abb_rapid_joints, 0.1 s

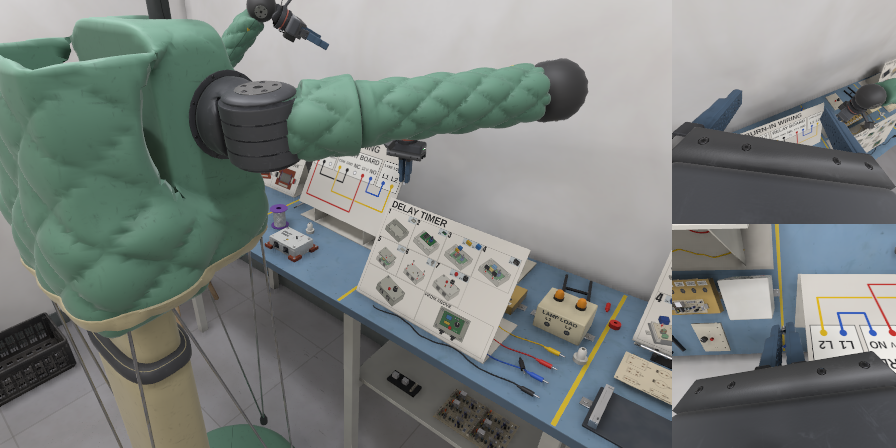R joints 95 38 -110 109 -93 72 -119, 721 -113 283, 0 0 -100, -17 99 0, 8. L joints 50 47 -18 129 -118 82 16, 728 244 656, 74 -45 -51, -56 -82 -9, 110. Torso joints 873. Base. Camera -373 -815 840, 65 59 -49, 67 -74 -1
T_ROB_R: MoveAbsJ [95.2,38.2,-110.5,109.3,-92.6,72.3,-118.8], vmax, fine, tool0;
T_ROB_R: g_MoveTo 7.6;
T_ROB_L: MoveAbsJ [49.5,47.1,-18.1,128.6,-117.7,82.2,16.0], vmax, fine, tool0;
T_ROB_L: g_MoveTo 110.0;
Set_torso [873.0];
Set_base [0.0,0.0,0.0];

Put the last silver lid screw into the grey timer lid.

T_ROB_R: MoveAbsJ [95.1,34.7,-110.6,111.8,-93.4,71.6,-116.2], vmax, fine, tool0;
T_ROB_R: g_MoveTo 0.4;
T_ROB_L: MoveAbsJ [49.1,47.1,-18.1,128.7,-117.9,81.9,16.0], vmax, fine, tool0;
Set_torso [875.9];
Set_base [-0.1,0.0,0.0];
